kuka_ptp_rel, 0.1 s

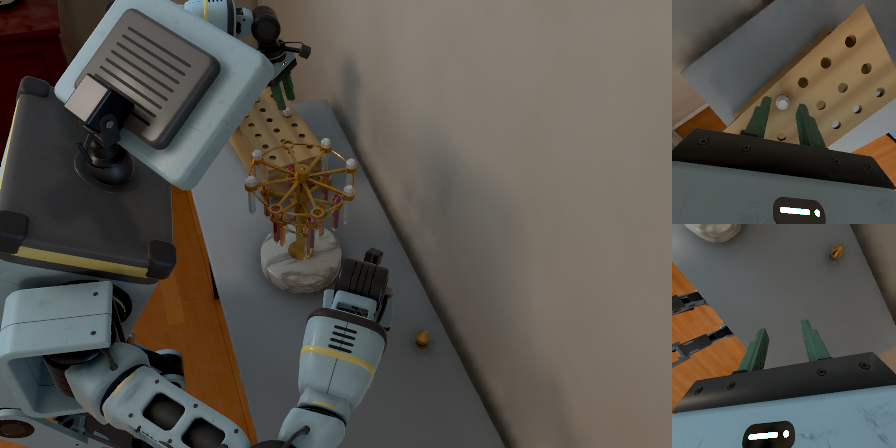R joints 115 49 -80 113 96 -84 -11, 479 -174 221, 6 25 -97, 97 -26 0, 45. L joints -36 93 57 88 101 -72 -38, 461 576 150, 21 -16 -97, -60 -80 0, 36. Torso joints 405. Base. Camera 282 -807 1220, 16 65 -74, 98 -18 5

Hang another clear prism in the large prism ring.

L: PTP_REL {A1 -0.77, A2 0.36, A3 -0.84, A4 -0.39, A5 0.35, A6 1.56, A7 -0.39}
